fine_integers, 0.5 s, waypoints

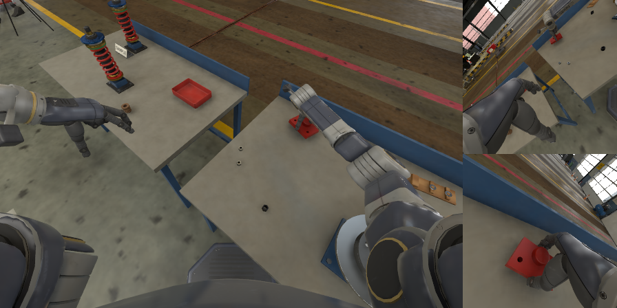R 657 -326 39, 0 0 -100, 52 -86 0, 67, tips 16 7 125, 23 89 126, 6 89 125, -10 41 57, -21 40 52. L 381 309 289, 0 0 -100, -71 71 0, 96, tips 14 9 124, 23 -102 125, 7 -102 125, -10 -40 66, -22 -39 60. Base. Head 0 57. Camera 106 0 655, 54 0 -84, 0 -100 0
65692,-32583,3866,-30259,-8419,49,6722,1578,654,12482,2298,8882,12565,568,8872,12530,-962,4113,5750,-2143,4034,5245,38141,30876,28892,-12010,29012,38,9600,1443,920,12386,2348,-10201,12540,665,-10215,12542,-991,-4018,6627,-2161,-3897,5957,0,0,0,16,9993

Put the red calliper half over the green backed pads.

58494,-22531,8464,-26918,-16206,69,5238,1933,5687,11075,2149,6253,12270,537,6163,11929,-1027,4275,5593,-2157,4170,5119,37968,30905,28946,-12010,29000,17,9600,1447,917,12437,2336,-10182,12535,667,-10197,12544,-998,-3978,6607,-2094,-3928,5894,-2,19,5,12,9989
